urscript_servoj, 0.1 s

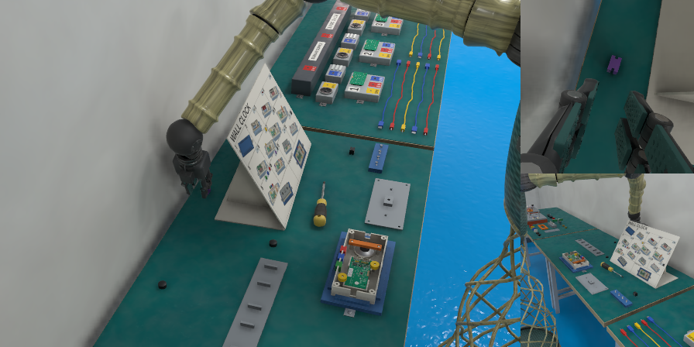R joints 98 43 39 81 -90 -66 -25, 769 -513 73, -13 -38 -92, -89 45 -6, 30. Torso joints 828. Base. Camera 840 883 1105, -14 -80 -58, -99 17 0
servoj([1.7129, 0.7554, 0.6838, 1.4078, -1.5794, -1.1522, -0.4297])
rq_move(187)
set_torso([0.828])
set_base([0.000, 0.000, 0.0000])

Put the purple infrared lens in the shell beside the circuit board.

servoj([1.7231, 0.8053, 0.6559, 1.4158, -1.5982, -1.1277, -0.4598])
set_torso([0.827])
set_base([0.000, 0.000, -0.0004])
